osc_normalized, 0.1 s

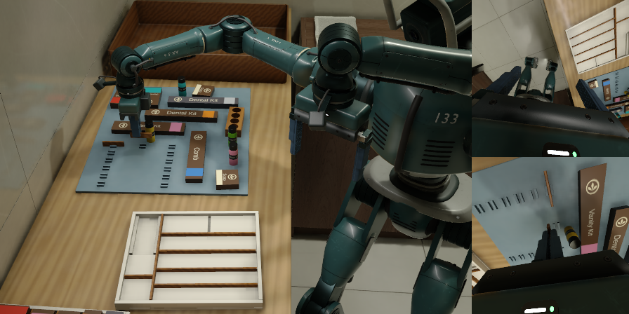R 293 -659 71, -1 0 -100, -82 -58 0, 4. L 414 -44 348, 0 0 -100, 0 -100 0, 110. Base. Camera 1110 297 956, -62 -48 -62, -61 80 0

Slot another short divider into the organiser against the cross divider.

[0.092, 0.089, 0.007, 0.009, 0.007, -0.002, 1.00, 0.000, 0.000, 0.000, 0.000, 0.000, 0.000, -1.00, 0.000, 0.000, 0.000]
